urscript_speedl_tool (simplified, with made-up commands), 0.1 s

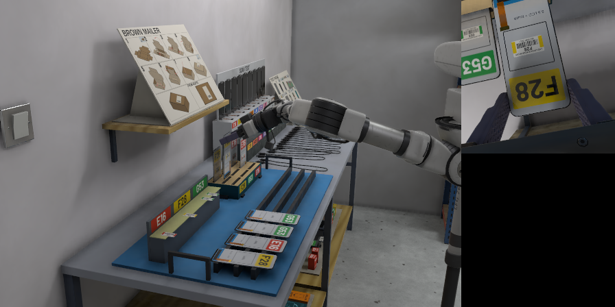R -14 419 1607, -83 47 30, -34 0 -94, 71. Camera 632, 0 28 96, 100 1 0

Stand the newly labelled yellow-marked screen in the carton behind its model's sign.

speedl(in_tool([0.000, -0.001, 0.000, 0.00, 0.00, 0.00]), a=5)
rq_move(99)
